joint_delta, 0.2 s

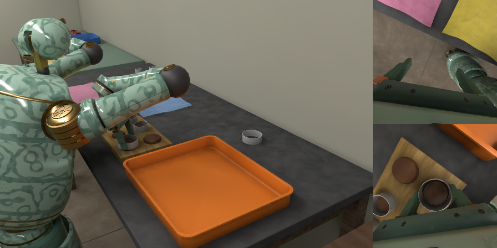R joints 129 24 -99 141 -122 113 -50, 379 -120 44, 18 -21 -96, -79 -61 -1, 72. L joints 122 -5 69 134 25 120 6, 276 469 133, 0 0 -100, 0 -100 0, 110. Torso joints 124. Base. Camera -148 -1113 606, 57 71 -41, 77 -64 -4

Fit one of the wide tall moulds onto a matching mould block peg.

R495499493500492496504499
